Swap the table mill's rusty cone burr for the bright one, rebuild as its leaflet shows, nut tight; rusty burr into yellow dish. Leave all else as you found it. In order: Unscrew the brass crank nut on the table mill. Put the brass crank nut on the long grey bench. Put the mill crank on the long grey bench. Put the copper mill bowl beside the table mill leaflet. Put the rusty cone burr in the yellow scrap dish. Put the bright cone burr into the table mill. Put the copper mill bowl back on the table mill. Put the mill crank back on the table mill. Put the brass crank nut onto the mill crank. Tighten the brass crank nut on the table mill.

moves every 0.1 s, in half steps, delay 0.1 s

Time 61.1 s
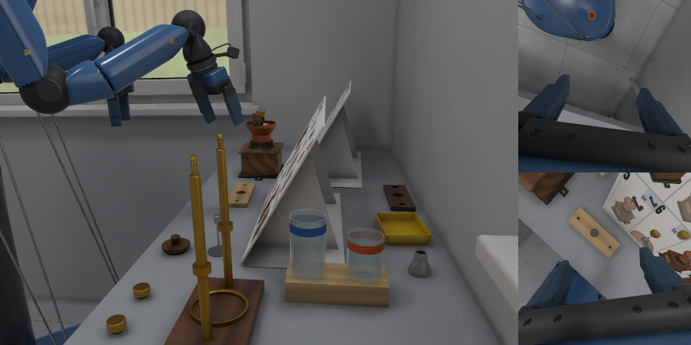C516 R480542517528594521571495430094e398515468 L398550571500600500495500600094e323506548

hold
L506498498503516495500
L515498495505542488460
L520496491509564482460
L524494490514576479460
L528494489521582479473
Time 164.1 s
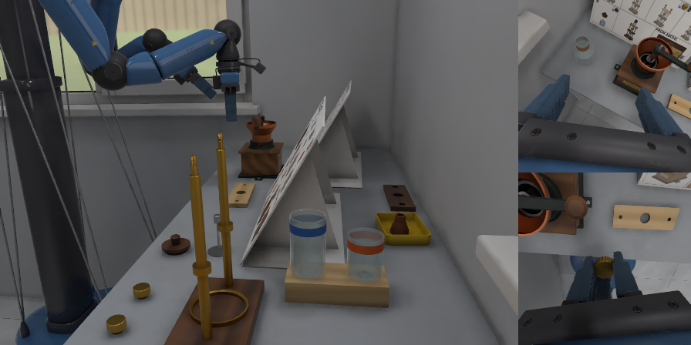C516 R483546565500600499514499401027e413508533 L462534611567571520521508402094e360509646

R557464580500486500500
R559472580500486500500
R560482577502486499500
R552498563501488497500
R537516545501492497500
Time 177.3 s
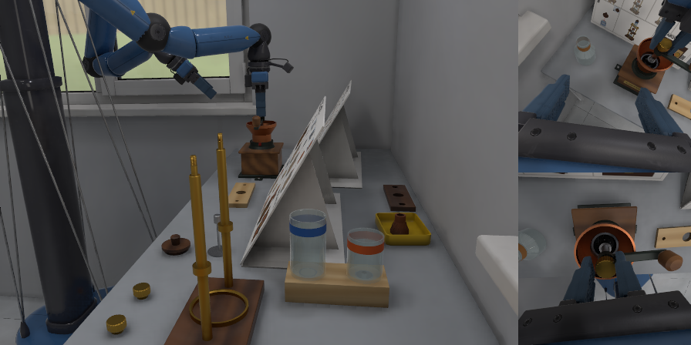C516 R502551589500600500516500401027e433488549 L462534611567571520521508402094e360509645

R499500503500570500500
R499500503500610500500
R499500503500618500500
R499500503500618500500
R499500504500618500500
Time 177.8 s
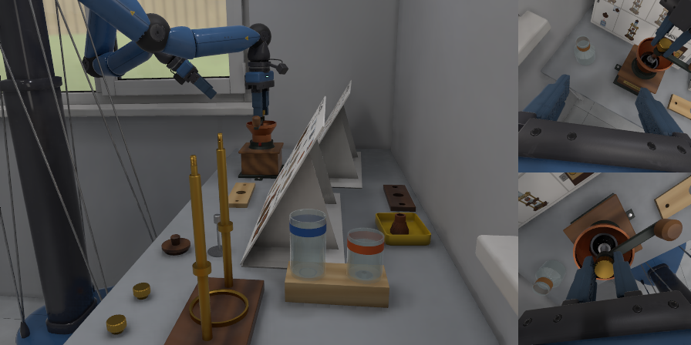C516 R502551589500600499433500426027e433488549 L462534611567571520521508402094e360509645

R499500504500618500500
R499500504500618500500
R499500504500620500500
R501500504500618500500
R502500506500618500500
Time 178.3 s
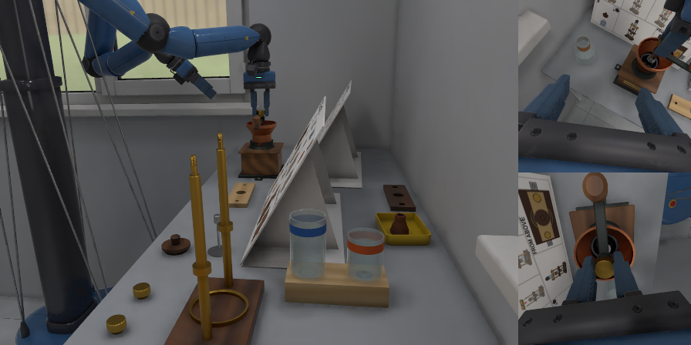C516 R502551588499600499404500529027e433488549 L462534611567571520521508402094e360509645

R502500506500620500500
R502500506502620499500
R502500506499618498500
R504500505500618500500
R503500503500618500500
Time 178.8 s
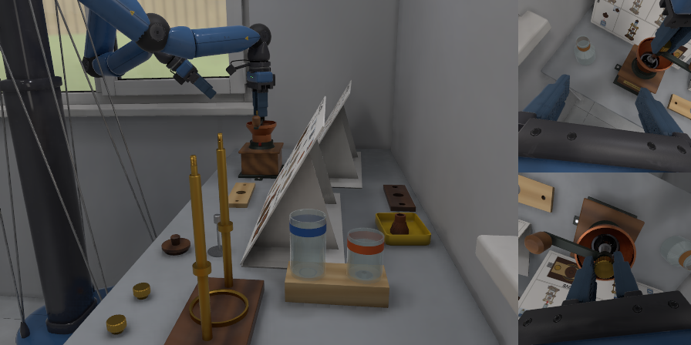C516 R501551589499600500484500599027e433488549 L462534611567571520521508402094e360509645

R503500503499618498500
R503500503499618498500
R503500503499620498500
R503500503500620500500
R503500503500618500500
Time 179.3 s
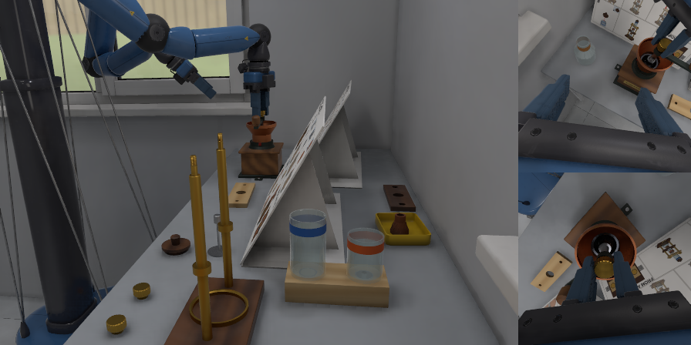C516 R501551589500600500582500557027e433488549 L462534611567571520521508402094e360509645

R503502501500618500500
R503502501500618500500
R503502501500618500510
R501502502500618500508
R501502502500602500500
